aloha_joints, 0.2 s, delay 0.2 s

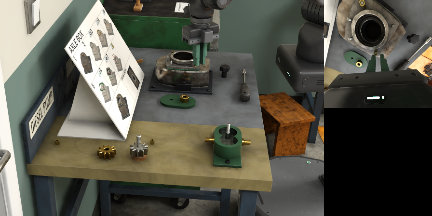R joints -30 40 85 1 56 93, 526 202 950, -1 1 -100, -90 -44 1, 12. Torso joints 475. Base. Camera 779 1697 1608, -8 -87 -48, -100 8 2
[-0.526, 0.692, 1.477, 0.020, 0.977, 1.631, 0.11, 0.475, 0.000, 0.000, 0.000]

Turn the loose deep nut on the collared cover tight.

[-0.549, 0.696, 1.471, 0.000, 0.976, 1.668, 0.12, 0.475, 0.000, -0.001, -0.004]
